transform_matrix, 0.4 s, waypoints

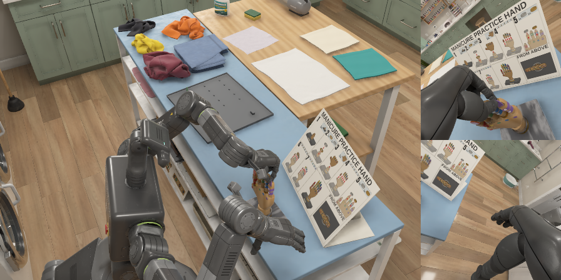R 411 -400 322, 0 0 -100, 100 0 0, 96, tips 15 -12 123, 21 106 124, 4 106 125, -13 107 122, -28 104 102. L 499 -114 251, 11 1 -99, -93 -34 -11, 0, tips 15 -44 123, 16 -54 126, 6 -45 64, -10 -43 57, -22 -41 52. Base. Camera 146 -986 1296, 14 72 -68, 97 -24 -5
right matrix: -0.001 1.000 0.004 0.411 1.000 0.001 0.003 -0.400 0.003 0.004 -1.000 0.322; gripper: 0.096; thumb: 0.015 -0.012 0.123; index: 0.021 0.106 0.124; middle: 0.004 0.106 0.125; ring: -0.013 0.107 0.122; little: -0.028 0.104 0.102
left matrix: 0.341 -0.933 0.113 0.499 -0.939 -0.342 0.010 -0.114 0.029 -0.110 -0.994 0.251; gripper: 0.000; thumb: 0.015 -0.044 0.123; index: 0.016 -0.054 0.126; middle: 0.006 -0.045 0.064; ring: -0.010 -0.043 0.057; little: -0.022 -0.041 0.052
base: 0.000 0.000 0.000

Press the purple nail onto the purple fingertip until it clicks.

right matrix: 0.000 1.000 0.003 0.411 1.000 0.000 0.003 -0.401 0.003 0.003 -1.000 0.322
left matrix: 0.340 -0.935 0.105 0.499 -0.940 -0.340 0.013 -0.115 0.024 -0.103 -0.994 0.243; gripper: 0.001; thumb: 0.023 -0.081 0.101; index: 0.026 -0.013 0.099; middle: 0.006 -0.045 0.063; ring: -0.011 -0.043 0.056; little: -0.022 -0.042 0.051
